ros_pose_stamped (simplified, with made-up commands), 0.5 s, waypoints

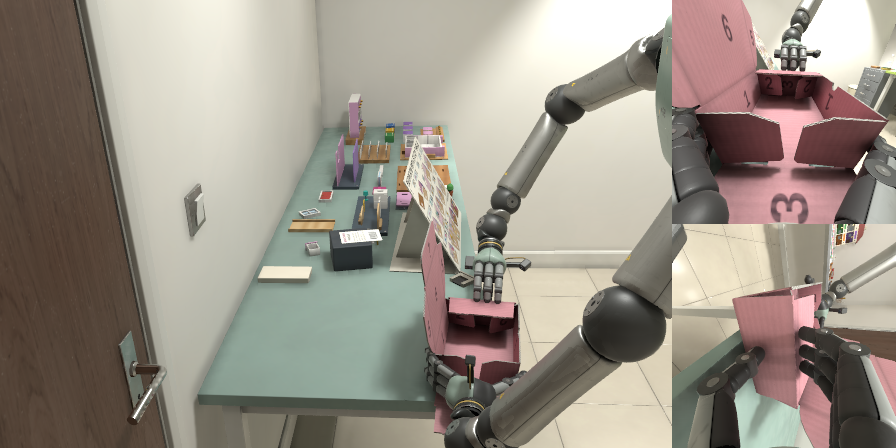R 425 -120 60, 1 92 -40, 0 40 92, 39, tips 0 -32 147, 23 25 147, 0 25 147, -23 25 147. L 446 96 38, 0 -100 -7, -100 0 -3, 126, tips 0 97 130, 23 -90 137, 0 -87 139, -23 -89 137. Base. Camera 429 1162 814, 24 -89 -40, -97 -24 -5
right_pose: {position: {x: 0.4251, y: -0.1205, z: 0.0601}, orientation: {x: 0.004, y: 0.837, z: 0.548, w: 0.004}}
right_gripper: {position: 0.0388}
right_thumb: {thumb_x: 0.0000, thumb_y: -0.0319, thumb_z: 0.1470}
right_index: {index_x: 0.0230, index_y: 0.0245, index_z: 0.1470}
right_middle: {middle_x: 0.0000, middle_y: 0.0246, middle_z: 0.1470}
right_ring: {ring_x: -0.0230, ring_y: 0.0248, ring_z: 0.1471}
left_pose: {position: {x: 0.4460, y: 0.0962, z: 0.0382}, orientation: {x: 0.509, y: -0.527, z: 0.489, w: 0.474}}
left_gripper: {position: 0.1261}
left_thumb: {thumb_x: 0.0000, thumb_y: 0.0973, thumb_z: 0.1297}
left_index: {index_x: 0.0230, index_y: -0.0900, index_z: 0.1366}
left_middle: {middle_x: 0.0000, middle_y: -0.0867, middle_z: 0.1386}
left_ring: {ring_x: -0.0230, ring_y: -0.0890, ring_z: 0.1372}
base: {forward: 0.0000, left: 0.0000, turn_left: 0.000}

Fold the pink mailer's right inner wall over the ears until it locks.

right_pose: {position: {x: 0.4240, y: -0.1189, z: 0.0550}, orientation: {x: 0.006, y: 0.840, z: 0.543, w: 0.002}}
right_gripper: {position: 0.0206}
right_thumb: {thumb_x: 0.0000, thumb_y: -0.0210, thumb_z: 0.1447}
right_index: {index_x: 0.0230, index_y: 0.0141, index_z: 0.1452}
right_middle: {middle_x: 0.0000, middle_y: 0.0141, middle_z: 0.1453}
right_ring: {ring_x: -0.0230, ring_y: 0.0146, ring_z: 0.1441}
left_pose: {position: {x: 0.4463, y: 0.0950, z: 0.0381}, orientation: {x: 0.508, y: -0.527, z: 0.489, w: 0.474}}
left_thumb: {thumb_x: 0.0000, thumb_y: 0.0889, thumb_z: 0.1348}
left_index: {index_x: 0.0230, index_y: -0.0830, index_z: 0.1406}
left_middle: {middle_x: 0.0000, middle_y: -0.0817, middle_z: 0.1408}
left_ring: {ring_x: -0.0230, ring_y: -0.0840, ring_z: 0.1392}
